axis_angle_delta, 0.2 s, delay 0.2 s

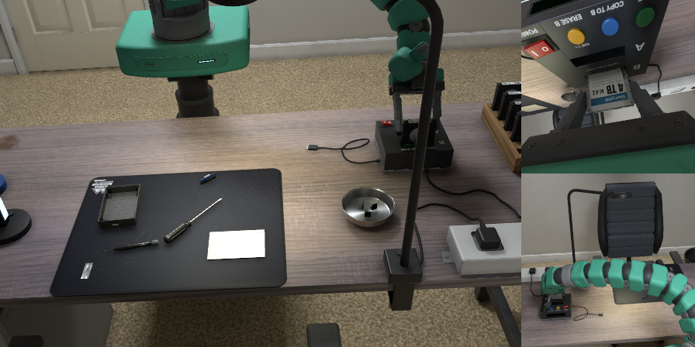R 552 570 105, 64 -1 -77, 1 100 0, 69. Camera 1578 265 804, -78 -4 -62, 0 100 -6

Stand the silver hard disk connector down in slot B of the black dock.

position: -0.1 0.0 -0.9; gripper: 5.9
